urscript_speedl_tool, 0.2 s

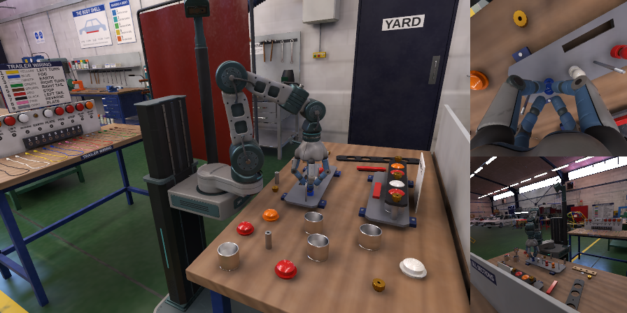R 243 447 894, 0 100 0, 98 0 -21, 23, tips 0 -21 155, 21 0 156, 0 22 156, -21 0 156. Base. Camera 524, -2 35 94, 100 7 0

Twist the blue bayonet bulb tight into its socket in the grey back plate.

speedl(in_tool([-0.005, 0.003, -0.048, 0.00, 0.00, 0.00]), a=5)
rq_move(204)
set_thumb([0.000, -0.014, 0.003])
set_index([0.016, 0.000, 0.003])
set_middle([0.000, 0.012, 0.003])
set_ring([-0.009, 0.000, 0.004])
set_base([0.000, 0.000, 0.00])
